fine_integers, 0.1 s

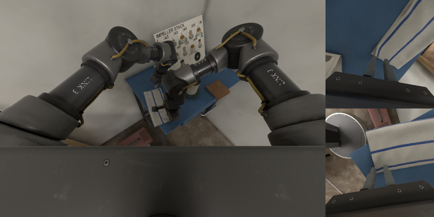R 381 -41 841, 5 3 -100, 92 39 6, 22. L 606 33 846, 3 17 -99, -67 74 10, 22. Base. Head 0 62. Camera 115 0 1440, 47 0 -88, 0 -100 0
38076,-4063,84075,17172,25983,886,2197,60647,3262,84590,-10810,28441,2237,2191,0,0,0,-9,10806

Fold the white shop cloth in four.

38164,-3812,86653,17174,25991,839,2197,61417,3583,87891,-11343,28417,1302,2191,2,0,-3,-4,10804
